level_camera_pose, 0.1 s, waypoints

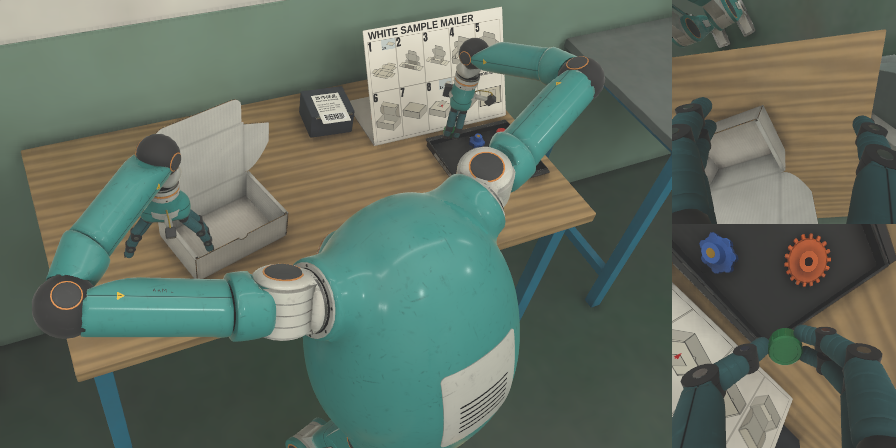R 415 1222 1434, -2 100 0, -17 0 -99, 23, tips 0 -21 145, 12 17 146, -12 20 147. L -213 1101 893, 1 100 -1, -97 0 -25, 126, tips 0 76 146, 12 -74 147, -12 -74 147. Base. Camera 2123, 7 75 66, 100 -10 0
R604806609498600500483500401023t500500500i500500500m500500500 L447775473501600499403500475126t500500500i500500500m500500500 B500500500

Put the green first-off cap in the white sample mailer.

R594801604498600500476500403008t500512496i500491497m500489497 B500499500
